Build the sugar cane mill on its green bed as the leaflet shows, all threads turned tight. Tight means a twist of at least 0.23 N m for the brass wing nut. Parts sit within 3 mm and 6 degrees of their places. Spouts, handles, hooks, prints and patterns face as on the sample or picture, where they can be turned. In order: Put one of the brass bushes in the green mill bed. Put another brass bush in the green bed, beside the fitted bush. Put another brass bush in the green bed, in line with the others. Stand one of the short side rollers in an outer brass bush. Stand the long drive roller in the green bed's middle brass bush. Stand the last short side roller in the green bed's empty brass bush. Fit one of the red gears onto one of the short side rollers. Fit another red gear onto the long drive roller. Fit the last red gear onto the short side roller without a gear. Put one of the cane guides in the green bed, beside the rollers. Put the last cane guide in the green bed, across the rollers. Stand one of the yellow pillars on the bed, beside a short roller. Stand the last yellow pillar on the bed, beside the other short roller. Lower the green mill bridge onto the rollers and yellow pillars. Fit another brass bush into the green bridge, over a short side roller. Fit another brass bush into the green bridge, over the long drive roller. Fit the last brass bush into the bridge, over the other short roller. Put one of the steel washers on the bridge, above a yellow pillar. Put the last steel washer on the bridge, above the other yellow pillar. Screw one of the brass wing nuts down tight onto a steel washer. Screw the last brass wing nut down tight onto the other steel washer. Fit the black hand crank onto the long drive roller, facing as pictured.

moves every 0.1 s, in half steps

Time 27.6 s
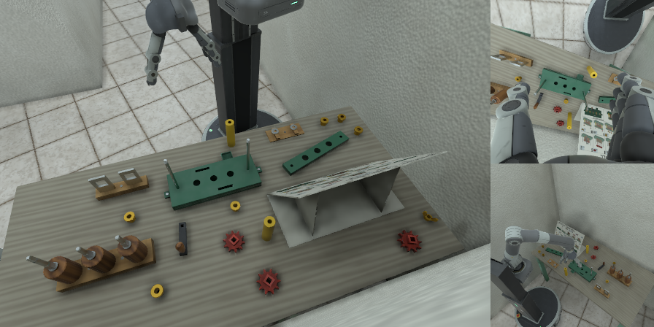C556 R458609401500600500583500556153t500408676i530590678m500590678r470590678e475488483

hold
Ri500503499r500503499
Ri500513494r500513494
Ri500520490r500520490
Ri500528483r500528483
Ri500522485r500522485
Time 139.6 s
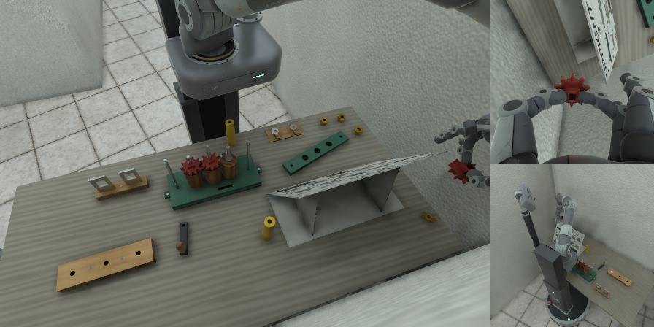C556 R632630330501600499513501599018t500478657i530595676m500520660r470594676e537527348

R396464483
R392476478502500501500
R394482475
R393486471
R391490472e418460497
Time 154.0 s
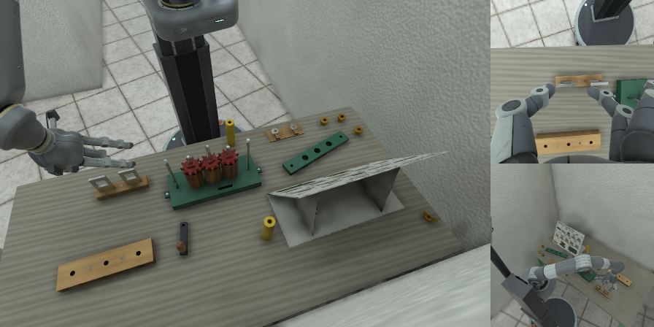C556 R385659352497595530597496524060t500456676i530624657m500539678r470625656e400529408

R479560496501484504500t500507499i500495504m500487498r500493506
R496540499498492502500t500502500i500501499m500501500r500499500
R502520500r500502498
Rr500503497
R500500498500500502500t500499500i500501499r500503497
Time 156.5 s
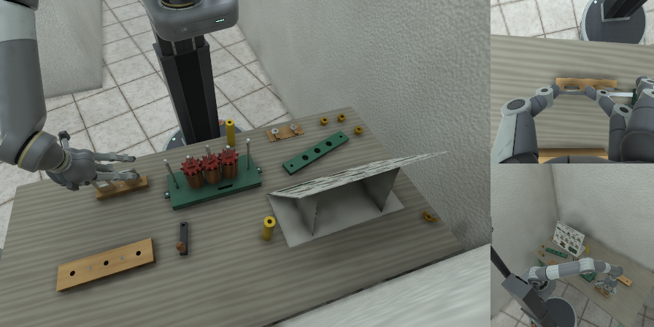C556 R384675351494595530595497530044t500465676i530614665m500532677r470615665e398542402

R500492500i500492505r500492506
R500478500i500492505r500492505
R500462500i500492505r500492505
R502452500i500492505r500495503
R511450494i500492505r500494503
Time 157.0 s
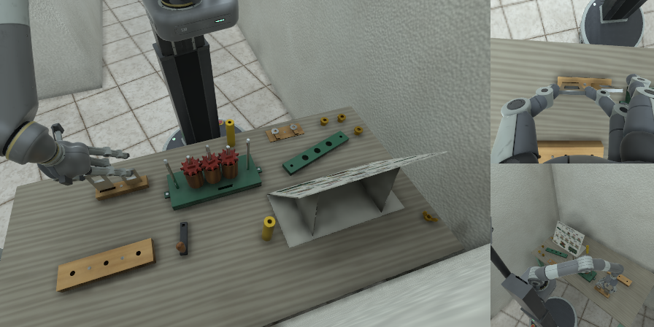C556 R384668351494595530595497530044t500465676i530603672m500532677r470605672e399537404

R530454486
R553454477
R571452470i500499500r500496502
R584452469
R589452474r500496502e539480492
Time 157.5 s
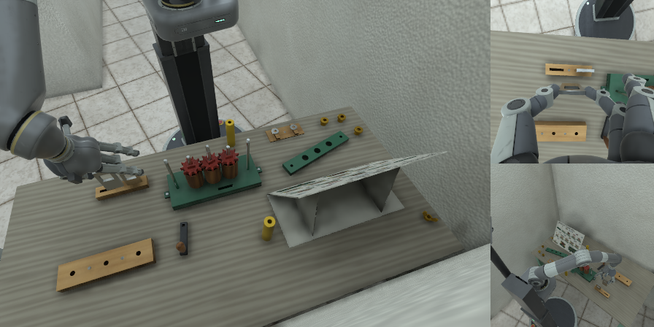C556 R401653344494595530595497530044t500465676i530598675m500532677r470598675e408529403

R592456480i500498501e537482493
R595462483
R600470489502500500500
R602478492
R602486492
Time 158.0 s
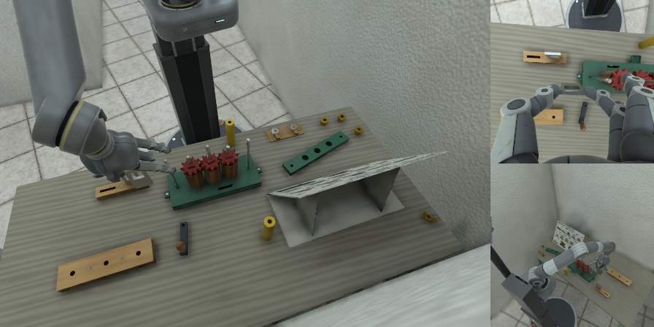C556 R429645340494595531595497530044t500465676i530596676m500532677r470596676e420524401

R602490492
R605494494
R605500496
R603506504
R600510513e537508489
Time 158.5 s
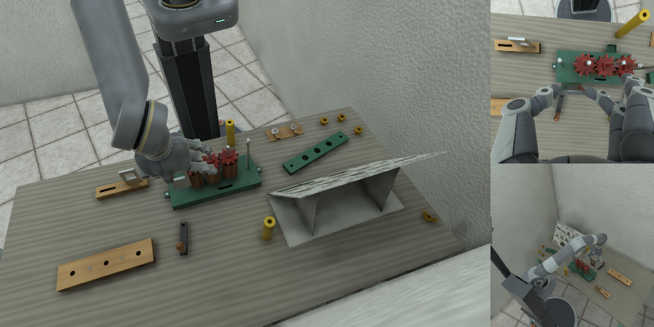C556 R457645340494595531595497530044t500465676i530596676m500532677r470596676e433525397

R600514521
R598520523
R593520529
R578516534
R554512536
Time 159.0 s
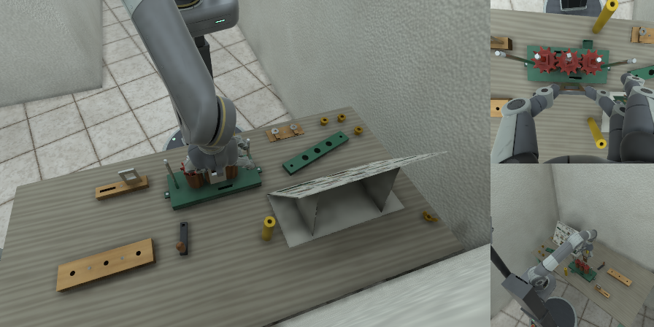C556 R480650347493595531595497530044t500465676i530596676m500532677r470596676e444527395

R529512533
R512524522502500498500
R504542509
R500552502
R498548500
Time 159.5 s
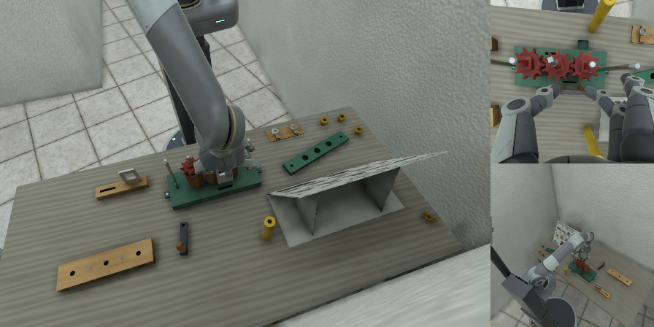C556 R485660352494595532595496530044t500465676i530596676m500532677r470596676e446530393

R500534500
R500520500
R500510500
hold
hold
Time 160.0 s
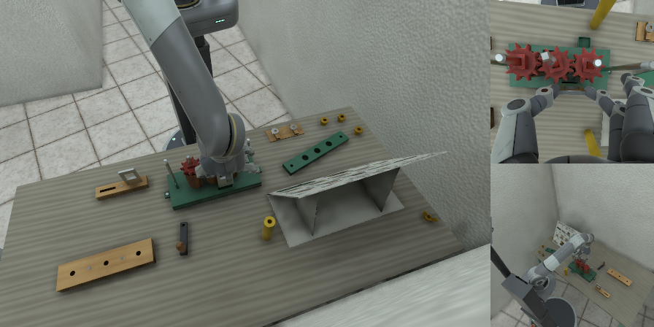C556 R485664352494595532595496530044t500465676i530596676m500532677r470596676e446534391

hold
hold
hold
R496504499501500494500
R492510500504500489500
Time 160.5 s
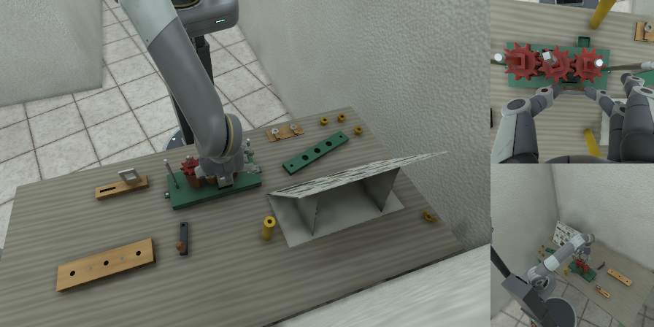C556 R484665352497595532595493530044t500465676i530596676m500532677r470596676e445534391

R490514500504500487500
R493514497504500487500
R496512499502500491500
R498510500
R500508502
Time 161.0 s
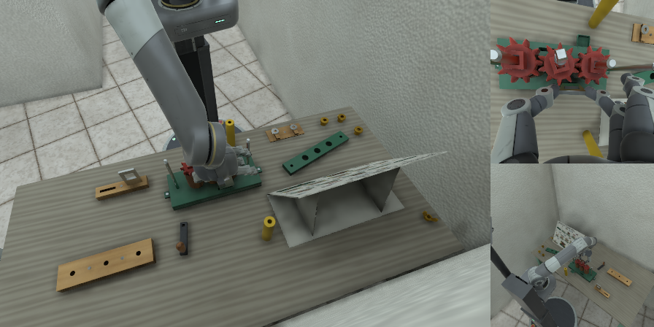C556 R483668352504594534594485530044t500465676i530596676m500532677r470596676e439538390

R500506500
R495504497
R489502498
R487500498
R489500498
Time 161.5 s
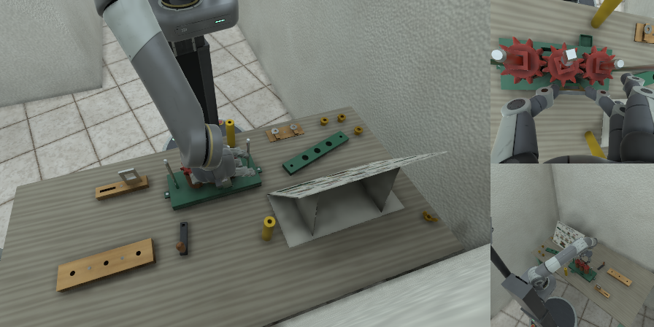C556 R481669351504594534594485530044t500465676i530596676m500532677r470596676e438538389

R498504498498500502500
R504508499497500507500
R511512504498500511500
R515516505496500513500
R515516505496500511500e528504497
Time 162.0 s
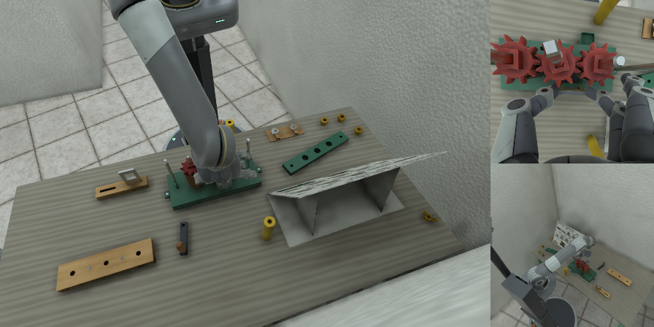C556 R483672352497595532595493530044t500465676i530596676m500533677r470596676e443539389

R513514504496500509500e522506496
R507508503497498507500
R502504502
R500504500500500500500
hold
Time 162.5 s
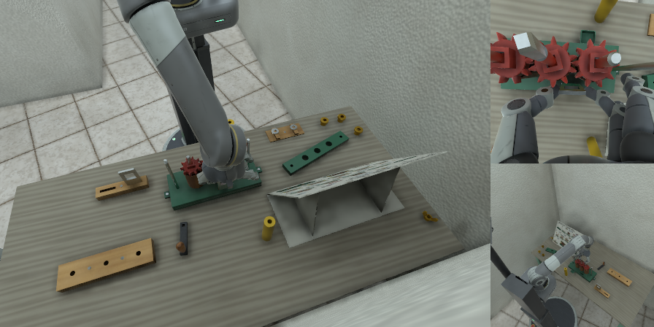C556 R484674352493595531595497530044t500465676i530596676m500533677r470596676e447540388

hold
R500502502t500508498m500488497r500499500
R500498502t500501500m500499500r500501500
R500486500t500498500m500501500r500501500
R500470500t500497500m500502500
R500450500t500496500m500503500r500499500
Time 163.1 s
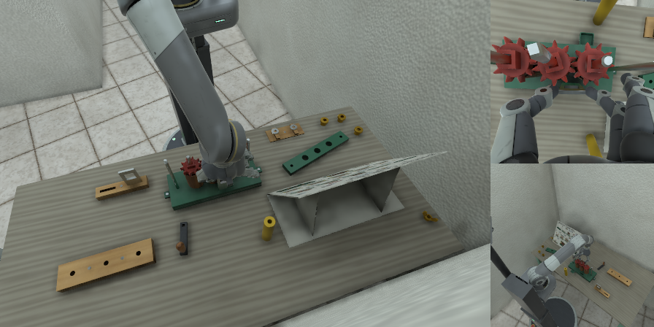C556 R484669352494595531595497530049t500463676i530596676m500535678r470597676e446537389

R500434500t500496500m500503500
R500420500i500511494m500503500r500510494
R498414502i500517490r500517490
R492428502502506500500i500520487r500520488
R480448502502514500500t500499500i500516489m500502500r500516489
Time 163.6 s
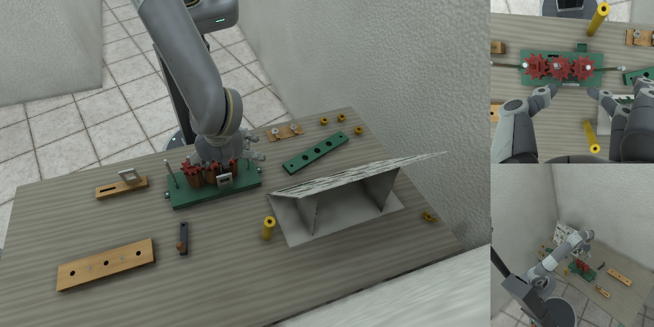C556 R483649352495595531596496527056t500460676i530613666m500538678r470614666e444524396

R456468503502530500500t500499500i500513490r500512491
R436482504500544502500r500508493
R426492506500556500500i500505496
R427496504500562500500
R432496505502562500500i500501499
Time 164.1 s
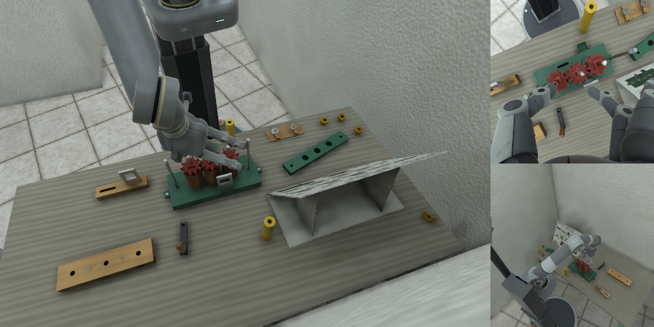C556 R466645353509595530598497479057t500459676i530625657m500539678r470624657e432517403

R436496506502562500500r500501499e446484527
R438498506500562500500
R440498506500562500500
R444500507500562500500
R446500506500562500500
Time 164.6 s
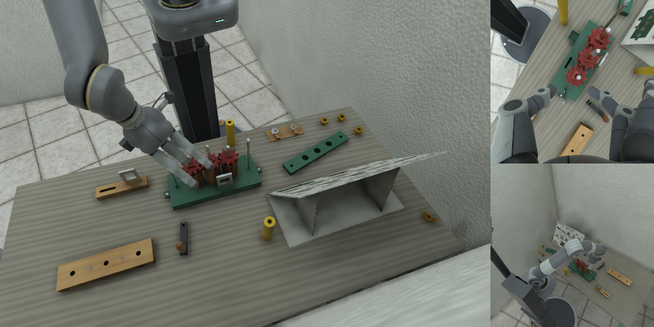C556 R450645355525595519569497427058t500459676i530624657m500540678r470625657e420511411

R446500506500562500500
R446500506500562500500
R448500506500562500500
R450500506500562500500
R449504508500562500500
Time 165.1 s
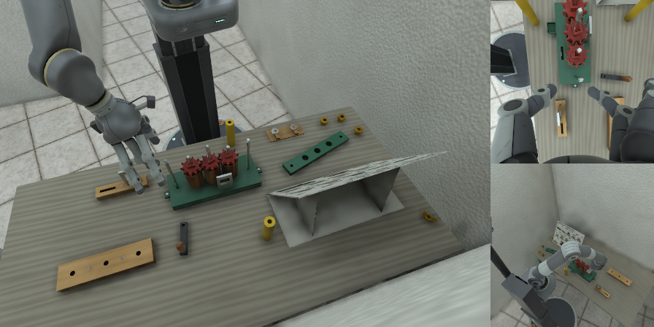C556 R435645356532595502515497401058t500459676i530624657m500540678r470625657e415506420

R449506508500562500500
R448506506498564500500
R448506506498562502500
R449510508500562502500
R448514506500562500500
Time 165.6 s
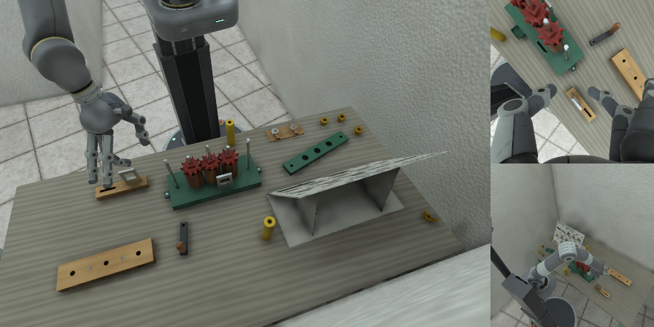C556 R421647358526595483455497411058t500459676i530624657m500540678r470625657e413501426

R448520506500562500500
R448526506500562500500
R450536506500560500500
R453546507500560500500
R462554505500556502500
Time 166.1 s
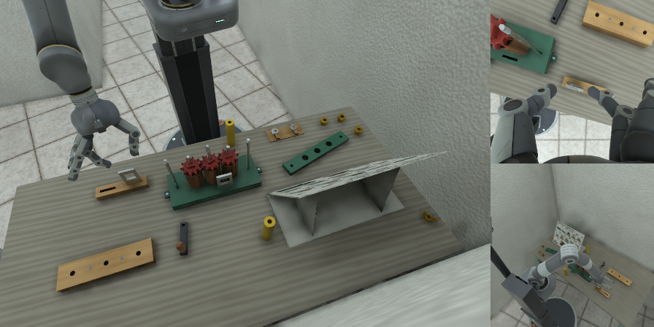C556 R406657359513595472413498452058t500459676i530624657m500540678r470625657e410504425

R476558503500546502500
R490550500498530502500
R498534500498516502500
R500516502
R502504500500502500500
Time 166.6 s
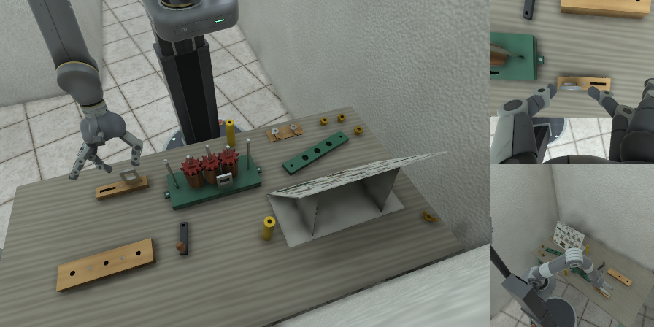C556 R404667359506595470404497471058t500459676i530624657m500540678r470625657e404511420

hold
hold
hold
R502506500
R502516498t500501500
R502526498t500499500m500499500
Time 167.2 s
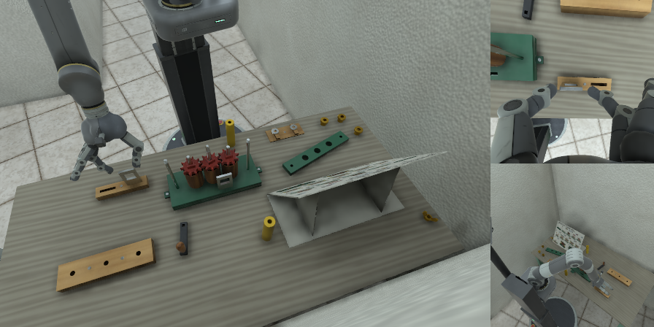C556 R404668359506595470404497471058t500459676i530624657m500540678r470625657e403512419

R502532500t500499500
R502528500t500499500
R500518500t500504500m500496500
R498510500t500512500m500489500
Rm500489500
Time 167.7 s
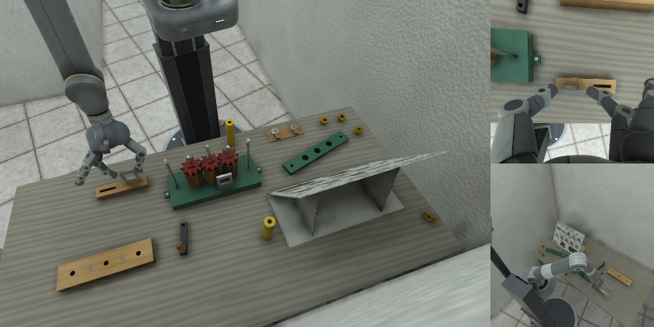C556 R404675359506595470404497471050t500462676i530624657m500535678r470625657e399518418

Rt500504499i500499501m500494499r500499501
Rt500507498i500494505m500486496r500495505
Rt500513496i500493506m500477493r500493506
Rt500514496i500492506m500478493r500493506
R500498500t500517496i500492506m500476493r500492506
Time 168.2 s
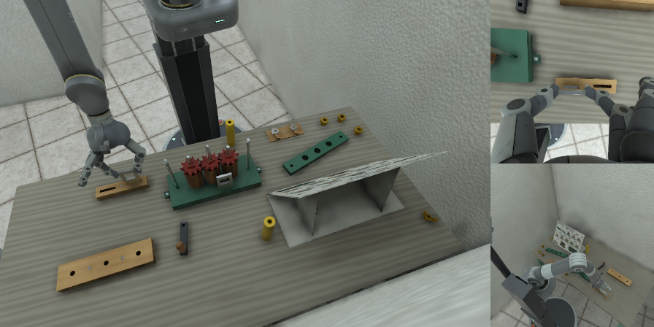C556 R404675359506595470404497471044t500464676i530618663m500532678r470618662e399518418

R500486500i500492506r500492506
R500470500i500492505r500492506
R502456500i500492505r500492505
R504450501i500492505r500492505
R522460506i500492505r500493504
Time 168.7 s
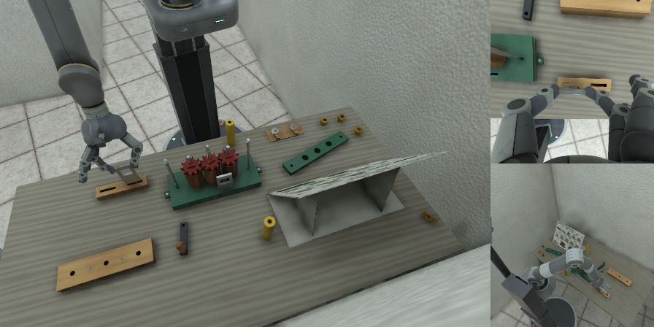C556 R405666359506595470404497471044t500465676i530606671m500532678r470607671e405510420

R541472512i500492505r500493504
R567478519
R587478526
R595476528r500497501
R599476527
